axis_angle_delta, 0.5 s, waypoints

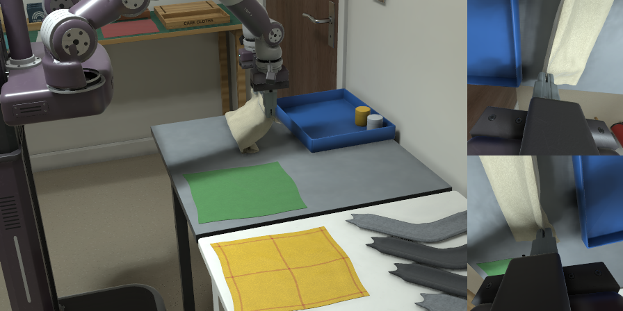R 557 -65 98, 0 4 -100, 100 -7 0, 2. L 575 110 100, 0 -4 -100, -100 7 0, 2. Base. Camera 70 -1647 766, 21 88 -43, 97 -25 -5

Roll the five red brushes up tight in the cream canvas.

right position: 1.4 0.1 -2.4; rotation: 0.32 -0.95 0.00 0.7; gripper: 0.0
left position: 1.4 0.0 -2.5; rotation: 0.28 -0.96 -0.03 0.4; gripper: 0.0
base: 0.0 0.0 0.0
